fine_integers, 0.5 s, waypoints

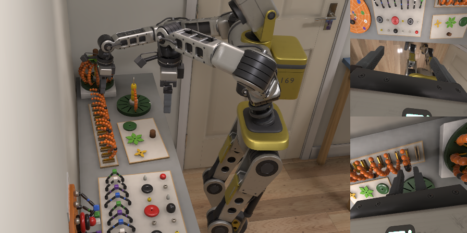R 598 -259 114, 12 9 -99, 23 -97 -6, 23. L 336 225 408, 0 0 -100, 0 -100 0, 110. Base. Camera 373 1330 1160, -5 -80 -60, -100 2 5
59808,-25923,11364,-30396,-3542,-1946,2329,33597,22458,40774,-31413,-27,-14,11000,0,0,0

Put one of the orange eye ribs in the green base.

59762,-25854,7972,-30395,-3549,-1955,2329,33597,22455,40776,-31413,-27,-14,11000,-2,1,-1
